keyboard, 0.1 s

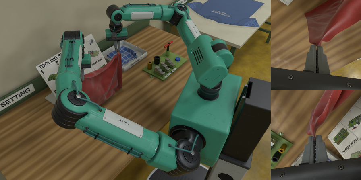R -103 725 1078, 0 100 0, -99 0 -14, 3. L -261 720 837, -1 100 0, 100 1 6, 2. Base. Camera 1023, 0 69 72, 100 1 0

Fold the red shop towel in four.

R> d12 f11 s13 z3 L> d10 f11 s12 x1
